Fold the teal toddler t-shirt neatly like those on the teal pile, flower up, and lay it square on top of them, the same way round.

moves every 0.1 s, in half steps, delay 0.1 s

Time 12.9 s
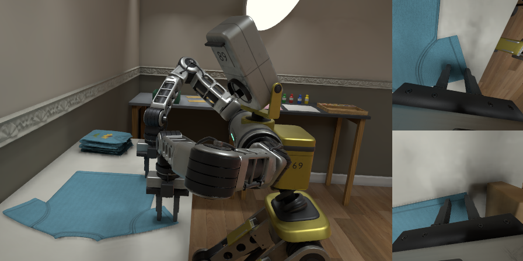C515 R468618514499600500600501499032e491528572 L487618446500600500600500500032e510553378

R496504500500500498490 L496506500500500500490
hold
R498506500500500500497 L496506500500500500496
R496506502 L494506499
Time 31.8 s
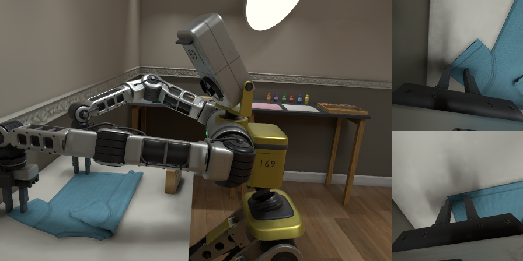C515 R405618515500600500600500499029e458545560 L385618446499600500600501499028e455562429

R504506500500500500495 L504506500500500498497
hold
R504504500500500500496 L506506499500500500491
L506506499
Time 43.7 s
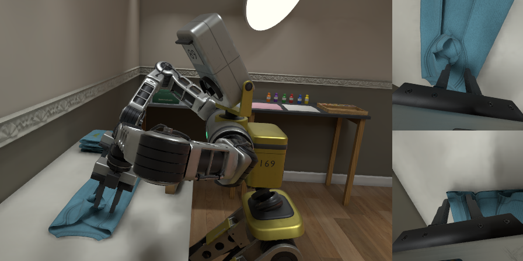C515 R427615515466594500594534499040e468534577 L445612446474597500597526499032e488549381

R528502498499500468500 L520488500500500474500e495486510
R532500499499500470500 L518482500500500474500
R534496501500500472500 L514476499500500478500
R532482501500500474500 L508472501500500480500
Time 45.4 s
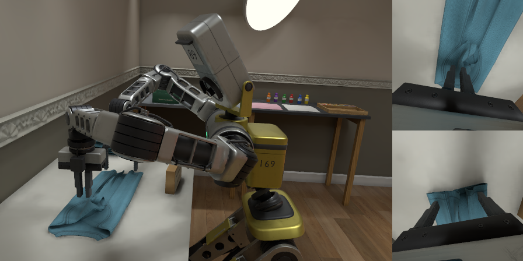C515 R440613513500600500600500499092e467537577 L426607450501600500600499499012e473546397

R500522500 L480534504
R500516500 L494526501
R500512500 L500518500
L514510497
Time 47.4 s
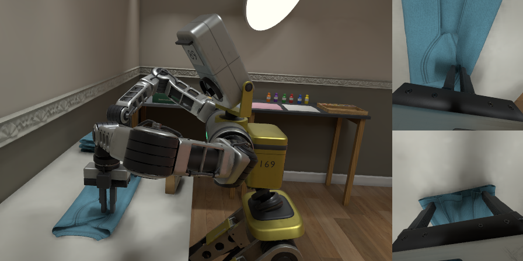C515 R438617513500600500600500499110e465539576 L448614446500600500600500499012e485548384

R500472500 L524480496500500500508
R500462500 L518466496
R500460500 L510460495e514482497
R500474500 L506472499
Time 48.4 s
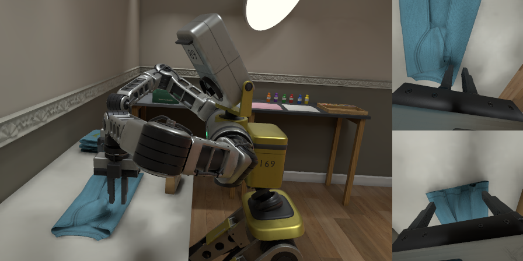C515 R438608513500600500600500499110e467536577 L454607445500600500600500499020e488545382

L452502472500500500540
L441506465500500500540
L439512465500500500524
L448522471
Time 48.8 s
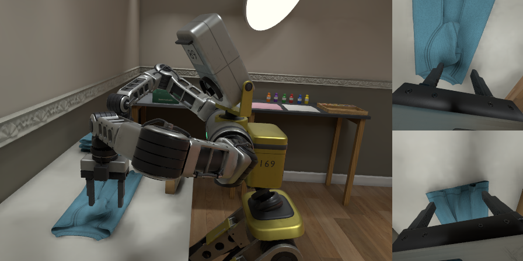C515 R438608513500600500600500499110e467536577 L444607439500600500600500499077e487548382

L460528478
L477530486
L491530493
L496524498
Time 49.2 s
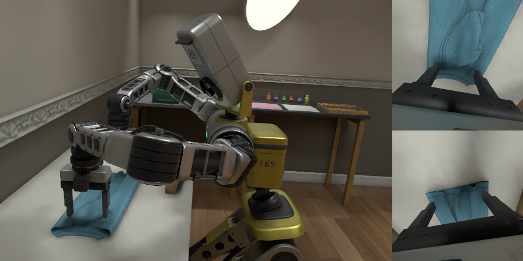C515 R438608513500600500600500499110e467536577 L436613435500600500600500499080e485551382

L500518500e498500502
L500512500
L500506500
L500504500
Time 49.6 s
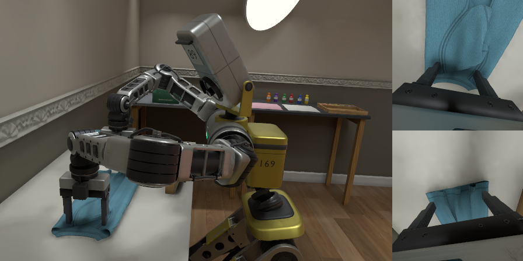C515 R438608513500600500600500499110e467536577 L436617435500600500600500499080e485551382

L500502500500500500505
hold
hold
hold
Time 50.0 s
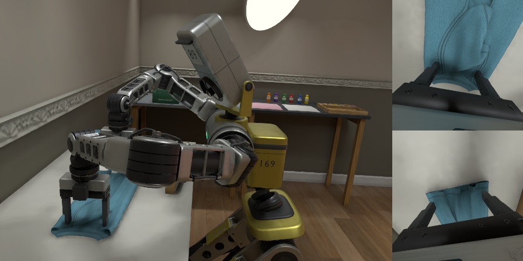C515 R438608513500600500600500499110e467536577 L436617435500600500600500499085e485551382

L500500500500500500505
L498500500
L498500500500500500506
hold
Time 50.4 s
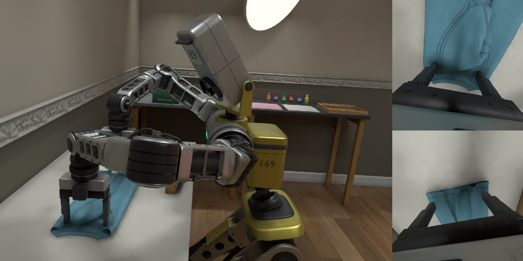C515 R438608513500600500600500499110e467536577 L436617435500600500600500499095e484551382

L500502500500500500505
L498502500
L498500500500500500505
hold
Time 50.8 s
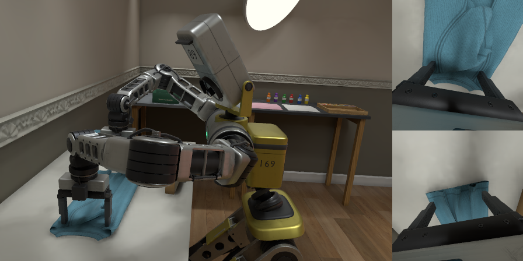C515 R438608513500600500600500499110e467536577 L435617435500600500600500499105e484551382

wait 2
L500498500
L500492500
L500482500
L496472500
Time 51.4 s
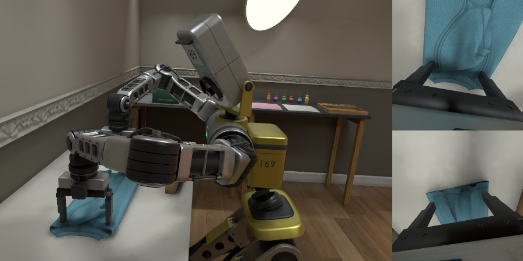C515 R438608513500600500600500499110e467536577 L435615435500600500600500499105e485551382

L490466497
L482462496
L476460496
L484474499
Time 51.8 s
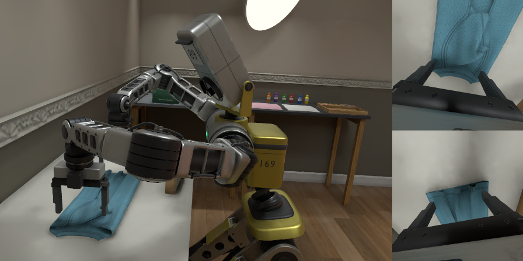C515 R438608513500600500600500499110e467536577 L432607434500600500600500499105e484548384

hold
L500500500
hold
R500502500 L500500500500498500487
R498516500 L498500502500492500500
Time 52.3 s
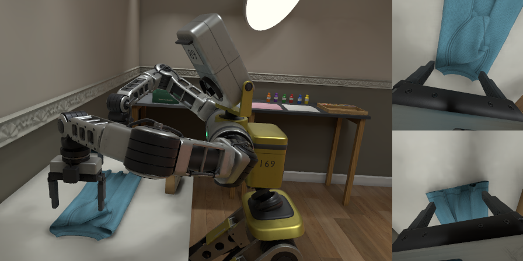C515 R438608513500600500600500499110e467536577 L431606434500600500600500500092e484548384

R498532500 L496500506498486500485
R500536500 L495502508498482498500
R500532500 L495502508500480498488
R500524500 L495500508500478500500e493490511
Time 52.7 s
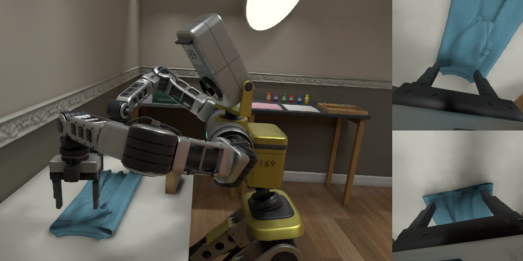C515 R438615513500600500600500499110e465539576 L430606435501600500599499512068e482547386

R500518500e498500496 L493500509498476500487
R500510500 L493500511498474500500
R500506502 L493500511498472498488
R501504506 L493500513498470498500
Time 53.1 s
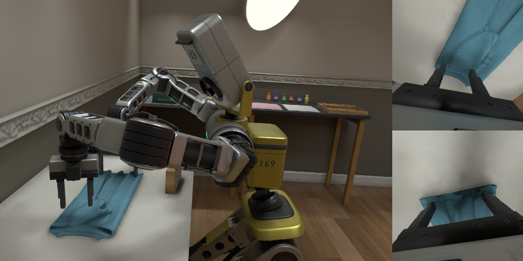C515 R438617513500600500600500499110e465539576 L429606438502600498595499532043e480545389

R501502512 L493500513498470498487
R500502520 L491500513500470500500
R500502526 L491500513498468500500
R499500532 L491500513498466498500
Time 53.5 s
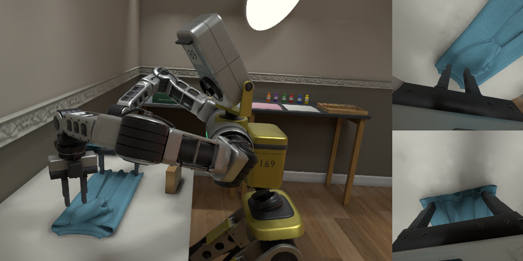C515 R438618517500600500600500499110e466539579 L427606441503600498585498553030e477544392

R499502536 L491500513498466498500
R501502536 L493502513498466498500
R501500536 L493502513498466498500
R499502538 L491500515498468500500e490490517
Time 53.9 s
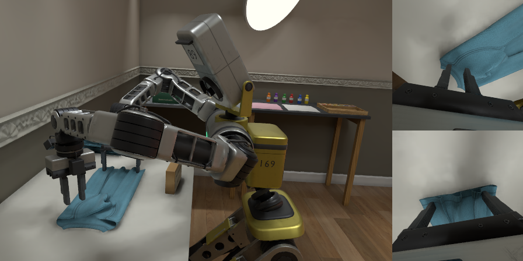C515 R438618525500600500600500499110e469540586 L425606444506600498566498575030e475544396

R499502536 L491500515498468500500e492488519
R501500534 L491500513498466498500
R501502532 L491500513498466498500
R500502528 L493500513498468500500
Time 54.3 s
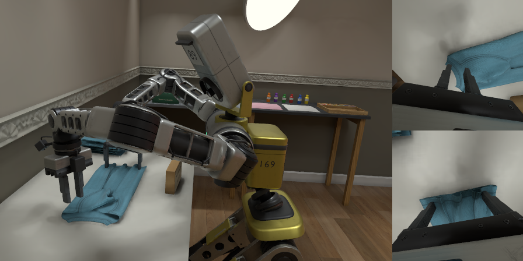C515 R438618532500600500600500499110e473541592 L423606447507600498547498588030e472542400

R500502522 L493500511498470500500
R499502514 L493500511500472498500
R499500508 L493500513500472498500
R500492504 L493500511498474500500
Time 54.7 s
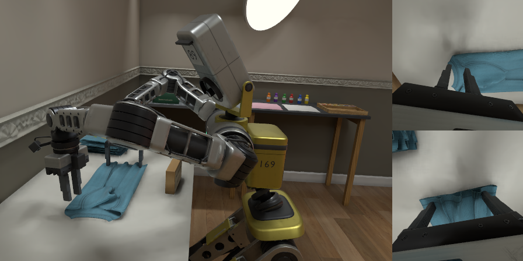C515 R438617535500600500600500499110e475542594 L422606450509600499524499597030e471541403

R500484502 L493502511498476500500
R498472496e506482497 L493500509498476498500
R499462490 L495500510500478498500
R500456478 L495500508500482500500
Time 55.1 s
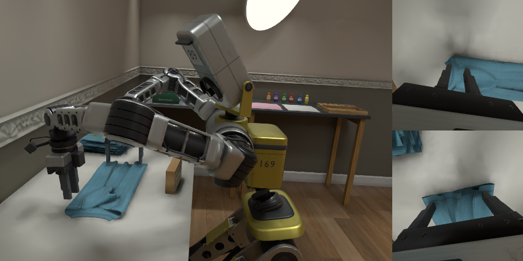C515 R438612535500600500600500499110e476539594 L421606452510600500508500600030e469541405

R501458470 L496500506498484500500
R500474478 L498500504
L500500502500498500500
hold
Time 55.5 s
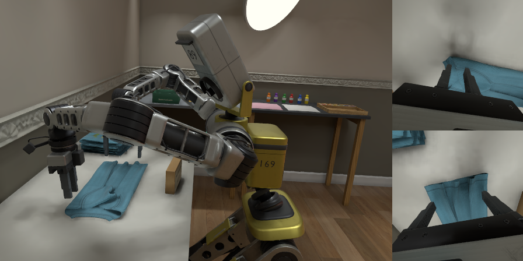C515 R438606530500600500600500499110e475537591 L420606453510600500501500600030e469541406

hold
R503500488500492500484
R504500474502486502468
R507500466502480502500
R507500462502478502484
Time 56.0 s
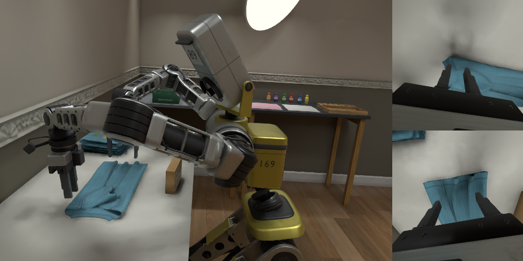C515 R439606527499600501600501506078e473536588 L420606453510600500501500600030e469541406

R508502458502476502500
R508502455502472502484
R510500453502470502500e483492460
R508498449502470502484e484490456
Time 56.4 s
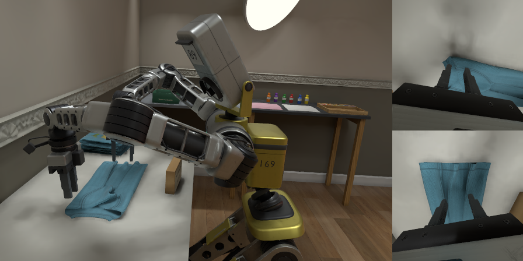C515 R441606517497600502597502526046e469535580 L420606453510600500501500600030e469541406

R509498445502468502500e484494454
R511502445502468502500
R511500443502466502500
R511500441502464502500
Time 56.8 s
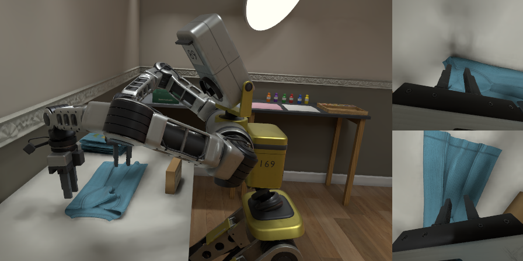C515 R443606504495600503585503552030e466534570 L420606453510600500501500600030e469541406

R511500439502464502500
R511500439502464502500
R511500439502464504500
R511500439502464504500
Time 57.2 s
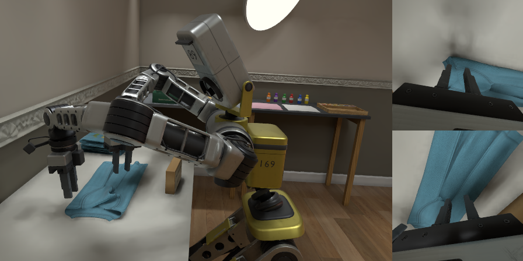C515 R445606492493600503570503571030e463535558 L420606453510600500501500600030e469541406

R511500441504464502500
R509500441504466502500e499502444
R509500441502466502500e501502446
R511500443502466502500
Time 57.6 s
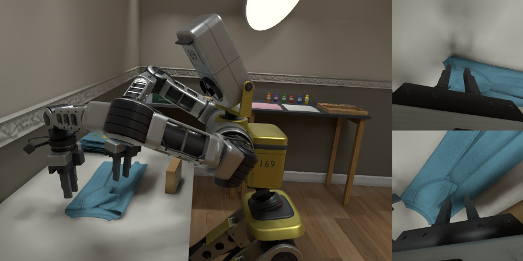C515 R447606479490599503549502587030e462536545 L420606453510600500501500600030e469541406

R511500447502468502500
R509500447502468504500 L500502500
R508500449502470504500
R510500453502472502500 L502502502
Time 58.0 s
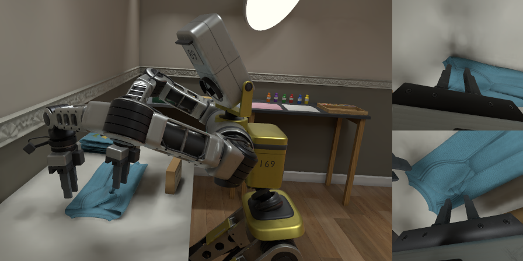C515 R450606467487599502526501597030e462539535 L420607453510600500501500600030e469541406

R508500458502476502500 L502504502500500502500
R507500460500478502500
R507500464500480502500 L502502500500500502500
R505502468500482500500 L502504500
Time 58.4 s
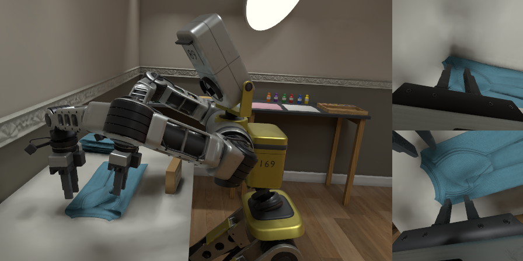C515 R452606457485599501507501600030e464541528 L420607453509600500501500600030e469541406

R502516476500490500500 L500514500
R500530482 L500524500
R499536490 L500530500
R501534494500500500500 L500530500
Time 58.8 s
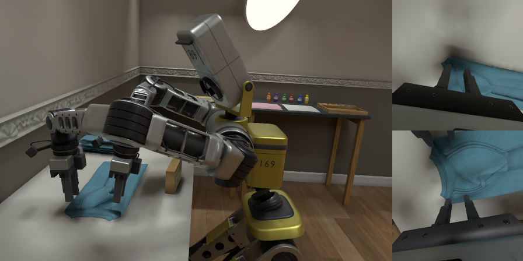C515 R452610452485599500501500600030e464544523 L420611453508600500501500600030e468543406

R500530498 L500528500
R500524500 L500524500
R502518500 L500518500
R500514500 L500512500
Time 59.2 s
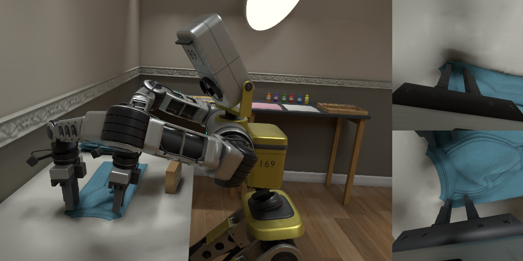C515 R452617452485599500501500600030e463547523 L420617453508600499501500600030e467545406

L500508500
R500504500
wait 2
R500504502 L500504502
R500504502500500500494 L500506502500500500495
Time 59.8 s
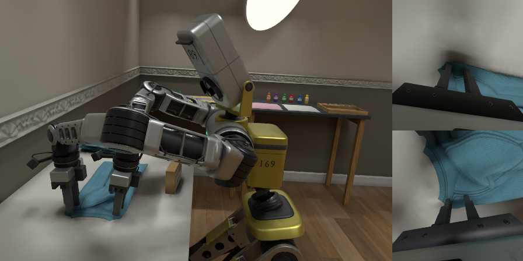C515 R452617452485599500501500600030e463547523 L420617453508600500501500600029e467545406

R500504504 L500506504
R500504504500500500490 L500504504500500500494
R498504504
R498504504500500500497 L500504502500500500497
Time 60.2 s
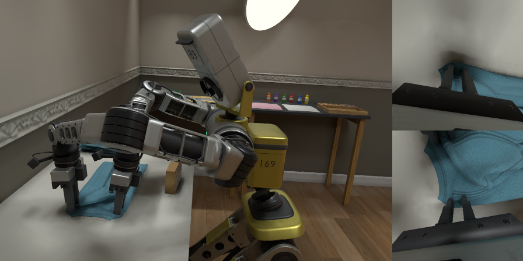C515 R452617453485599500501501600020e463547523 L420618454508600500501500600020e467545406

R500504504 L500504504
R500504504500500500494 L502506504500500500494
R499504508 L501504506
R497504508 L501504506e497494510
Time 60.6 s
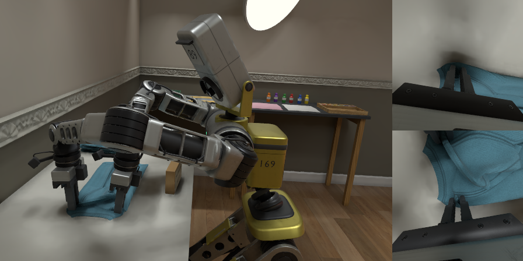C515 R452617454485599499501501600013e462547524 L420618455507600500501500600012e467545406

hold
R500504504502500500500
hold
R500504502502500500494 L500504502500500498494
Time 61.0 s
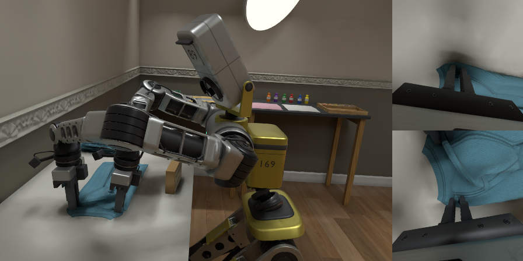C515 R452617454485599500501500600012e462547524 L420618455507600500501500600012e467544407

R500504504500500500494 L500504502500500498494
hold
hold
hold
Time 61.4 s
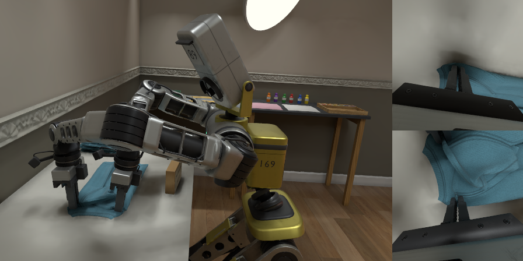C515 R452617454485599499501501600006e462547525 L420617455508600500501500600006e467544407

R500504502502500500490
hold
hold
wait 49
R499480512 L501480512
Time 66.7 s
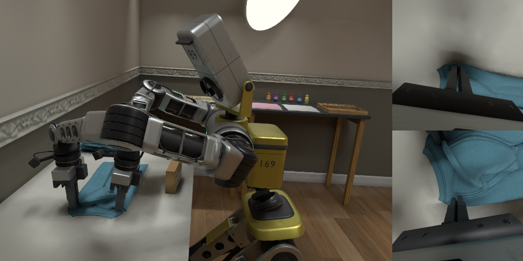C515 R452617454485599500501500600004e462546525 L420617455508600500501500600006e467544407

R500456522500500502500e506464523 L500456522500500502500
R502444528500500504500e508458529 L500444528500500504490
R502446528500500504500 L502446528
R499450532 L501450532500500502500
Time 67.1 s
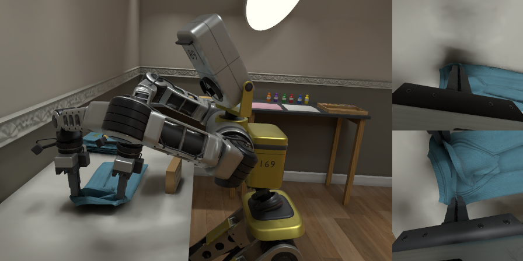C515 R452606461482598500501501600004e463539531 L421606462506600500501500600004e467540410

R501452536502500502500 L501452536500500502500
R501454538502500504500 L499452538500500504500
R501456540500500504500 L499456538
R500458542500500504500 L500458542500500502500
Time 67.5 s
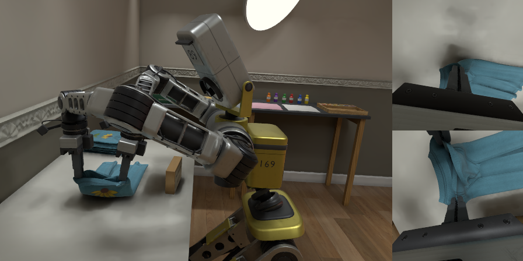C515 R452597468480598500501500600004e464533540 L421597469504600500501500600004e467535416

R500462544 L500462544500500502500
R502464546500500502500 L502464546500500502500
R502468548500500502500 L500468548500500504500
R502472550502500504500 L500470550
